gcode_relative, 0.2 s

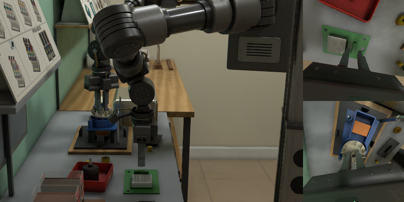R 555 28 888, 0 1 -100, -74 -67 0, 14. L 360 275 815, 0 0 -100, 21 -98 0, 24. Base. Camera 101 1509 1333, 18 -95 -26, -98 -19 2

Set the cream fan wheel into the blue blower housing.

T1 G91 G1 X-0.7 Y0.0 Z-4.4 A0.0 B0.0 C0.0 S7.8
